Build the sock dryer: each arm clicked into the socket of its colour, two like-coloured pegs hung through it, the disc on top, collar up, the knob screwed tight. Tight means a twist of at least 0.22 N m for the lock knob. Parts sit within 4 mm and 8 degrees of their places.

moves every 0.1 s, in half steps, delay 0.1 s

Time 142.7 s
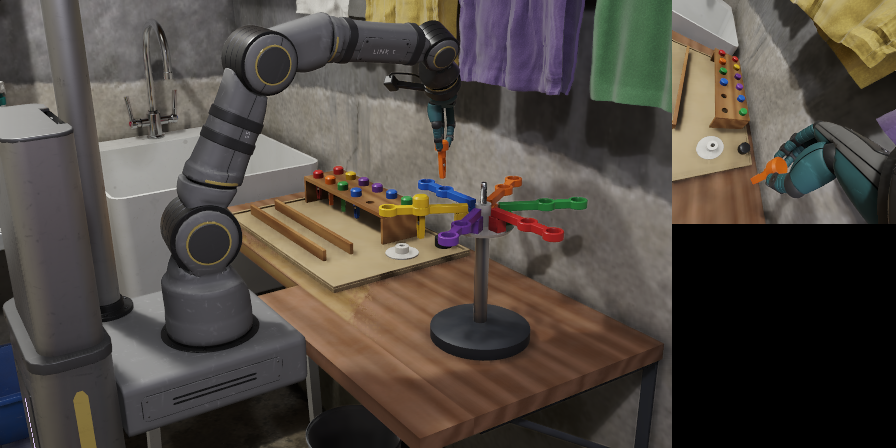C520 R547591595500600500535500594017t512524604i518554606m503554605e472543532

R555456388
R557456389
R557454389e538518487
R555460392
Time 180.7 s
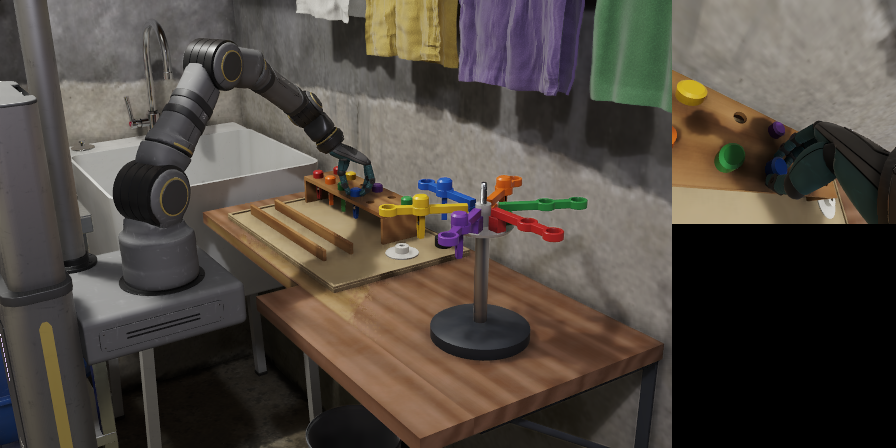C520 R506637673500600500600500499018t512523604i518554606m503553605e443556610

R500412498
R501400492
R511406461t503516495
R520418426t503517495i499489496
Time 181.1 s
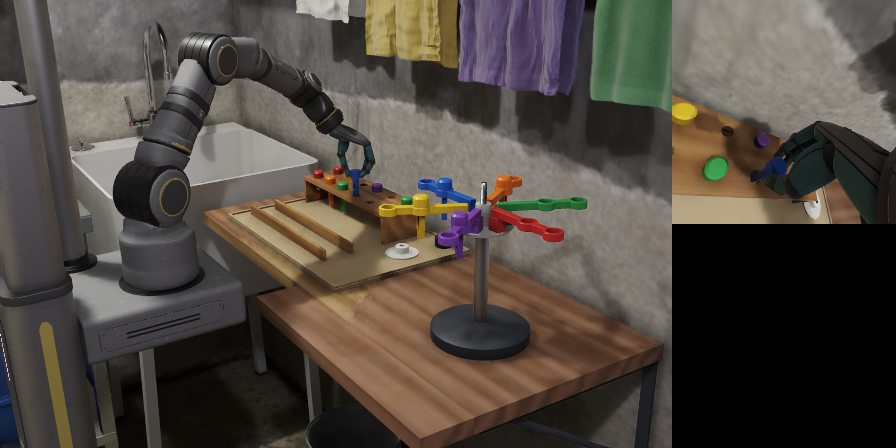C520 R507624672500600500600500499018t512523604i518553605m504553605e441552606

R528434395i499488496
R532444383t502518494m500494498
R535450378t502520493i498486495
R535450376
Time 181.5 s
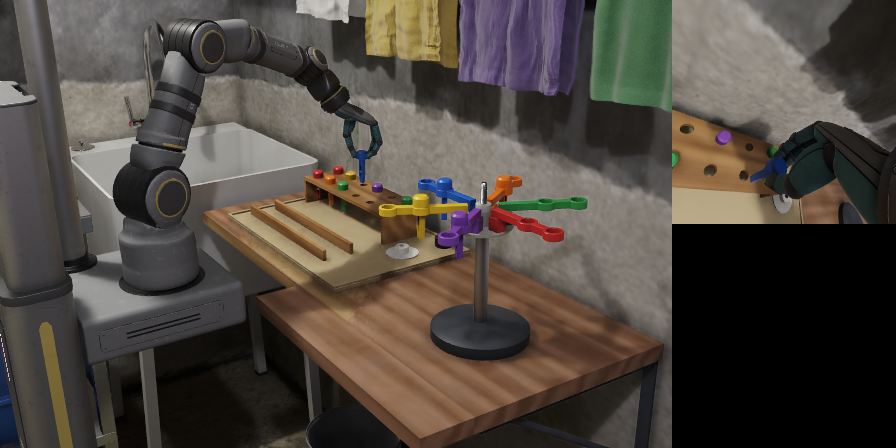C520 R511611657500600500600500499018t513523604i519553605m504553605e437544595

R535450376
R533450375
R533450375
R535450376
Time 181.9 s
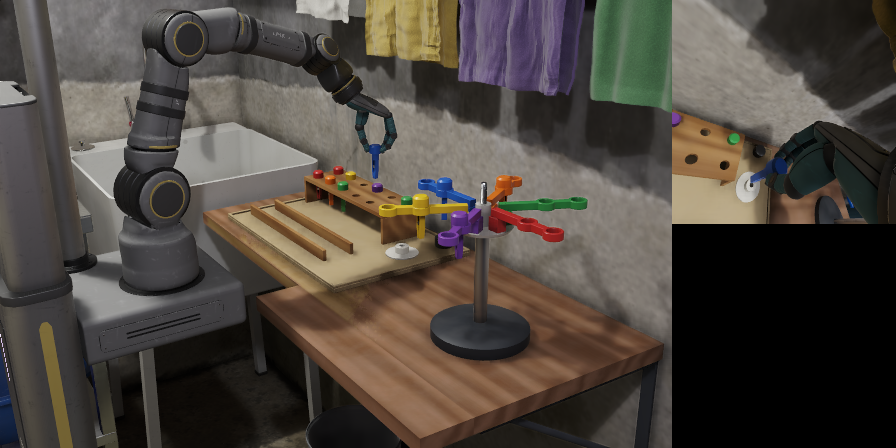C520 R517602635500600500600500500017t513524604i517554605m503553605e431540583

R535450376
R535450376
R535450378
R535450378
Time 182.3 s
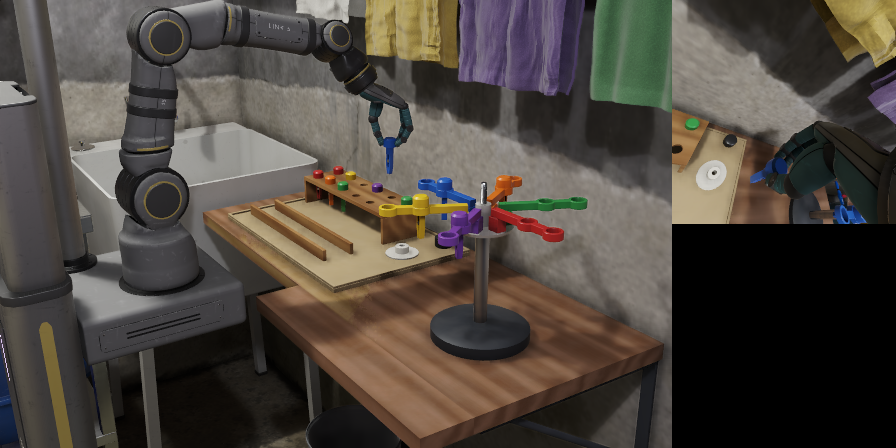C520 R523594613500600500600500499017t513524604i517554605m503553605e426538577

R535450378
R535450376
R535450378
R532456381
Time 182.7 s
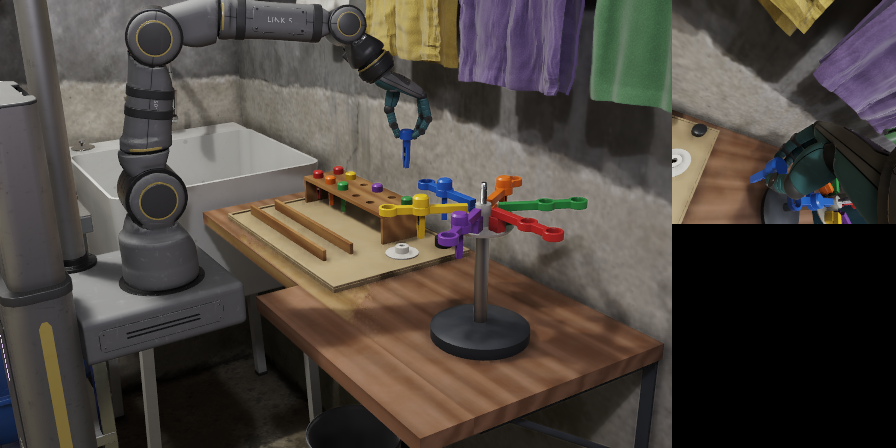C520 R529585591500600500600500499017t513524604i517554605m503553605e426538574

R528478401
R520502426
R512512457
hold
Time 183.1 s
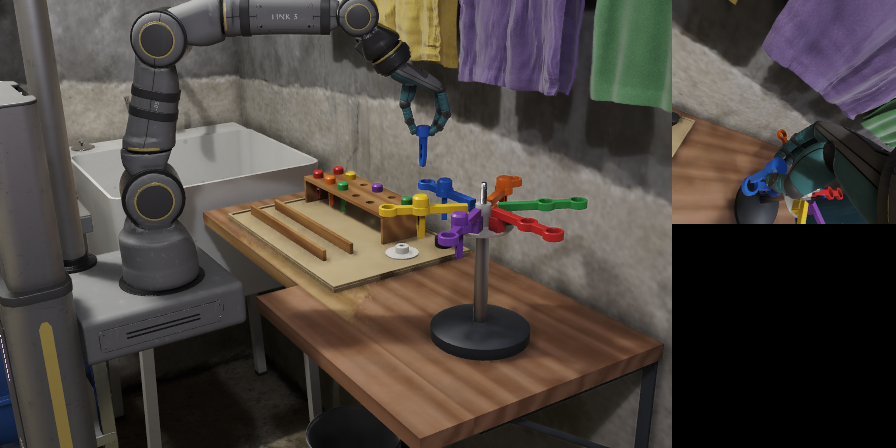C520 R534580573499600500600501499017t513524604i517554605m503553605e430538573

hold
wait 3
R502500502
R501502504
hold
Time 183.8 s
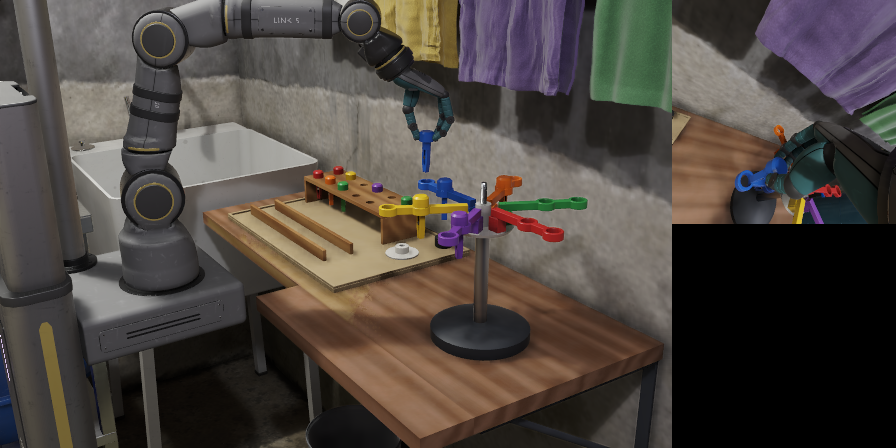C520 R534581570500600500600500499017t513524604i517554605m503553605e430539573

hold
hold
R500524500
R500548500502500498500
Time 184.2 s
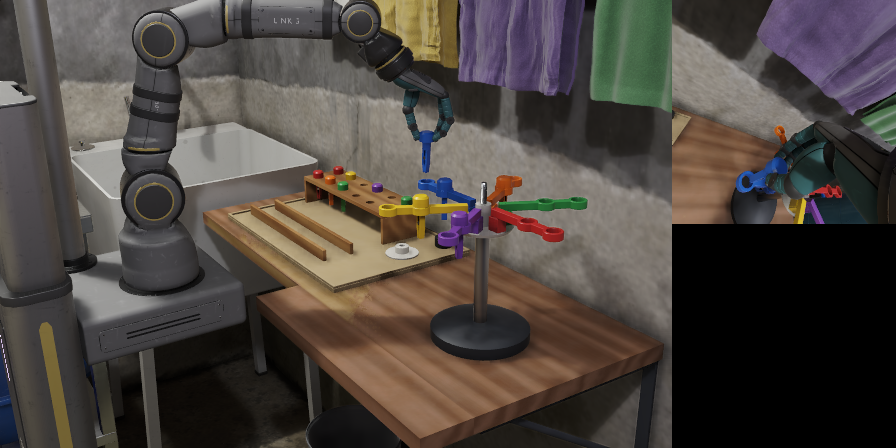C520 R534581571500600500600500499017t513524604i517554605m503553605e430539573

R500568500
R500574498502502498500
R500566498
R500552500502500500500
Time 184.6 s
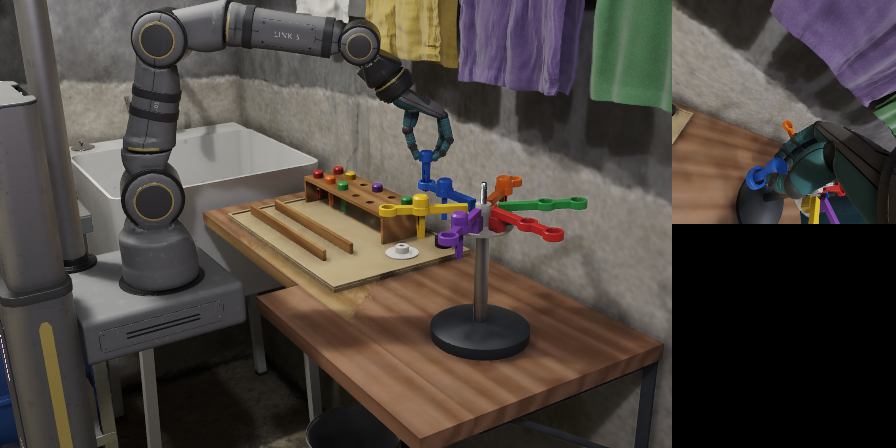C520 R534591571500600501600500499017t513524604i517554605m503553605e430539573

R500532500
hold
hold
hold
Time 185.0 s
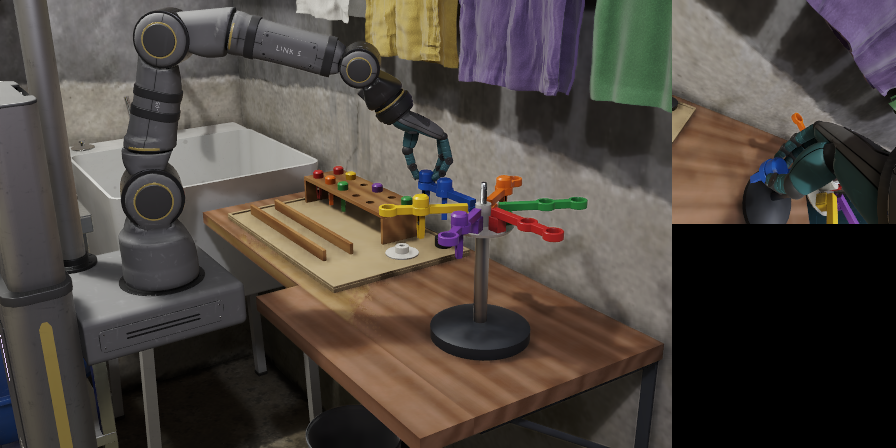C520 R534598571500600502600500499017t513524604i517554605m503553605e431539573

hold
Rt501510498i500493498m500497499
R502498500t499500500i500499500m500499500
Rt500499500i500501500m500501500
Rt500499500i500502500m500502500
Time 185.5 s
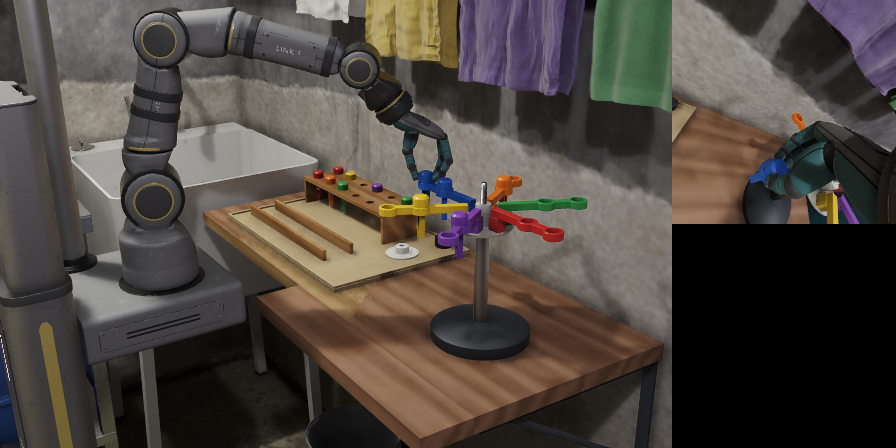C520 R534598571500600502600500499020t512522605i517554606m503553605e431539573

Rt500499500i500502500m500503500
Rt500498500i500503500m500503500
Rt500494500i500506500m500507500
Rt500496500
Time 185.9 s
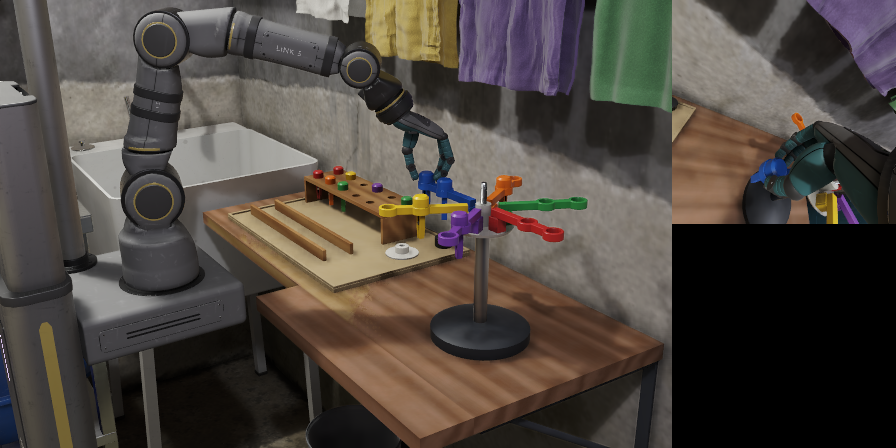C520 R534598571500600502600500499025t512520605i517558606m503557605e431539573

hold
hold
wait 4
R500486502
R499462506
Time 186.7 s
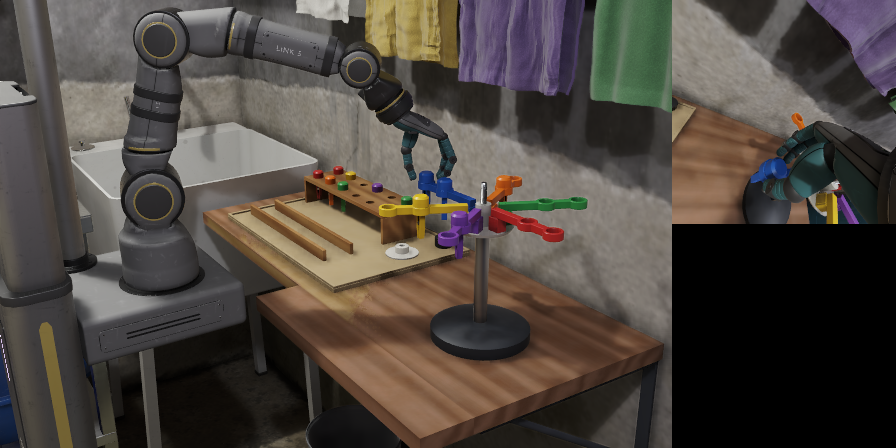C520 R534598571500600502600500499033t512517605i518562606m503562605e431539573

R496460530
R493482566
R489512599
R486530615
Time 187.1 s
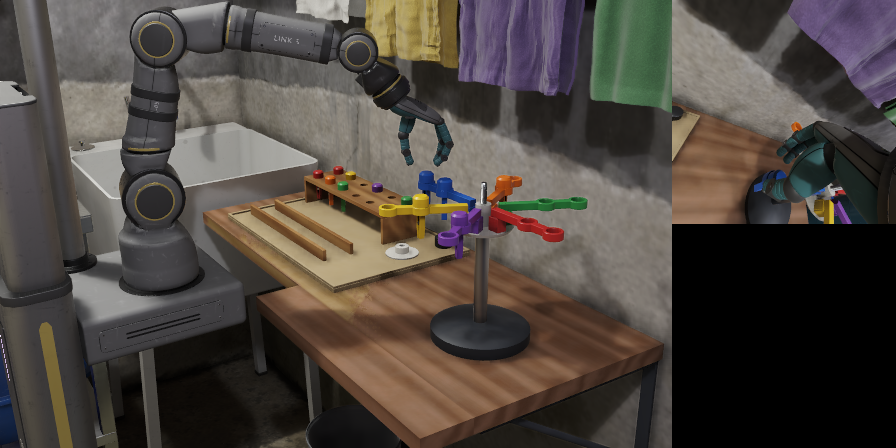C520 R533593578500600502600500499033t512517605i518562606m503562605e429538573

R484534621498500500500
R483536623
R483536623
R484538621
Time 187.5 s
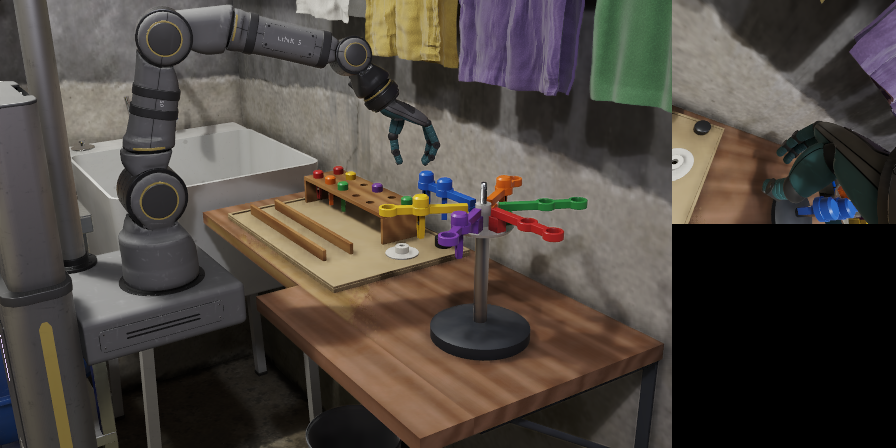C520 R530599599500600501600500499033t512517605i518562606m503562605e429538576

R484536621
R484536621
R486536621
R486536621
